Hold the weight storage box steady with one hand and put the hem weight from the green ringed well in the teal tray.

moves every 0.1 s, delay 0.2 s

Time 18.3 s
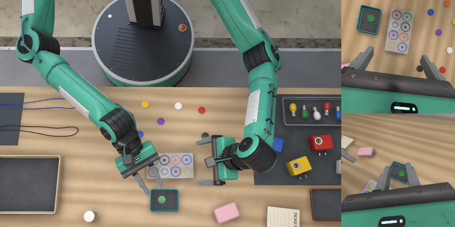C576 R490726253542553427413500450033e401714357 L523730272447585499497500600105e573725353

hold
hold
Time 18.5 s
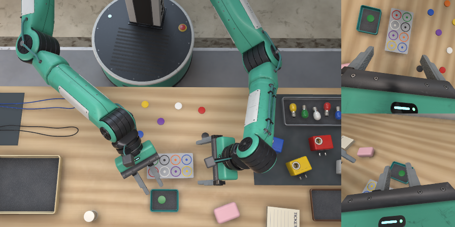C576 R490726253542553427413500450033e401714357 L523730272447585499497500600105e573725353

hold
hold
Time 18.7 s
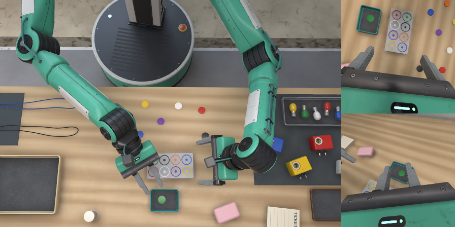C576 R490726253542553427413500450033e401714357 L523730272447585499497500600105e573725353

hold
hold
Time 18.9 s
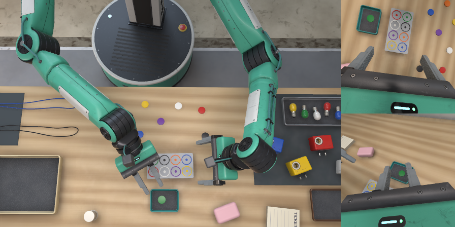C576 R490726253542553427413500450033e401714357 L523730272447585499497500600105e573725353

done
